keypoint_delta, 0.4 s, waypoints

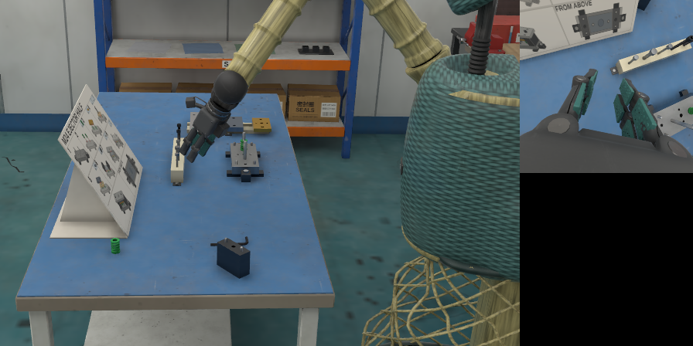R -152 782 1854, -43 87 26, 52 0 85, 40. Base. Camera 922, 1 42 91, 100 -3 0

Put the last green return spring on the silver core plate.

R439505385506500448464500464 B500500500
